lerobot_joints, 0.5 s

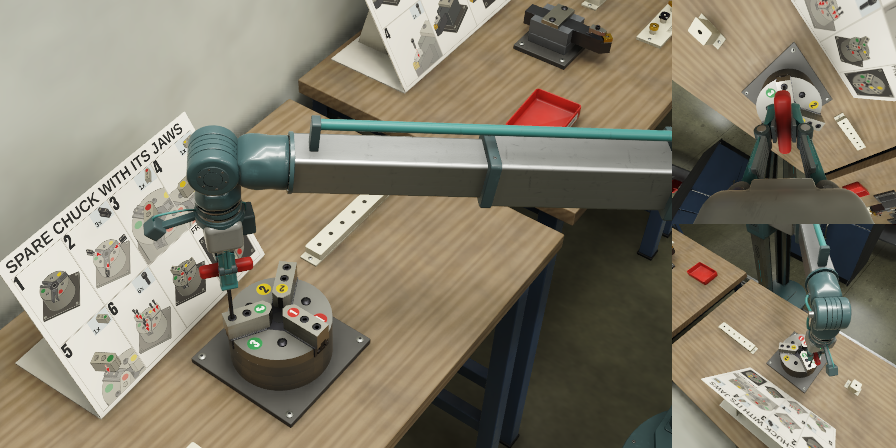R joints 49 96 240 240 0 -96 169, 668 -701 229, 0 0 -100, -61 -79 0, 14. Torso joints 687. Base. Camera 1376 56 1390, -55 -43 -72, -61 79 -1
{"j1.pos": 48.5, "j2.pos": 96.0, "j3.pos": 240.0, "j4.pos": 240.0, "j5.pos": -0.2, "j6.pos": -96.0, "j7.pos": 169.1, "grip.pos": 14, "t1.pos": 687.0, "forward.pos": 0.0, "left.pos": 0.0, "turn_left.pos": 0.0}

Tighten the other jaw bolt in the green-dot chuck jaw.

{"j1.pos": 48.5, "j2.pos": 96.5, "j3.pos": 240.1, "j4.pos": 240.1, "j5.pos": -0.2, "j6.pos": -96.4, "j7.pos": 157.2, "grip.pos": 0, "t1.pos": 686.9, "forward.pos": 0.0, "left.pos": 0.0, "turn_left.pos": 0.0}
